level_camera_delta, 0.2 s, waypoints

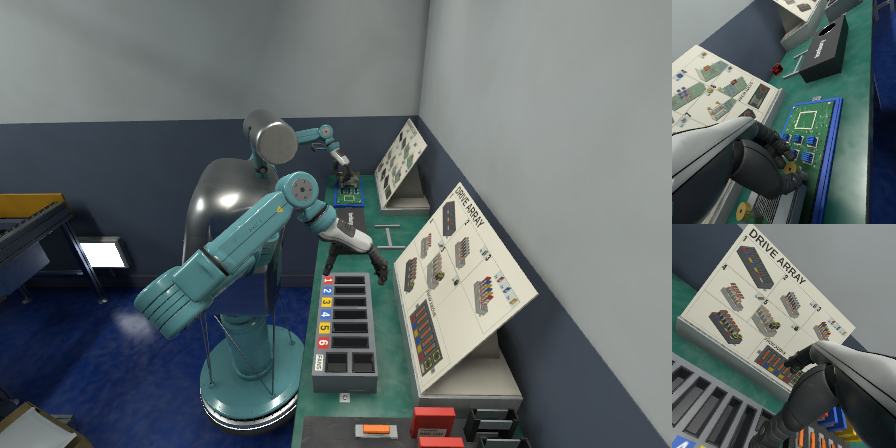R 25 460 558, 0 100 0, 98 0 -19, 96, tips 15 -12 123, 21 106 124, 4 106 125. L 9 636 1472, -1 100 1, -77 -2 64, 18, tips 17 -30 125, 24 -63 125, 5 -64 125. Base. Camera 701, -1 52 86, 100 3 0

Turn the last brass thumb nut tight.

R500500500t500500500i500500500 L501499499500444499506t500503500i500497500m500497500
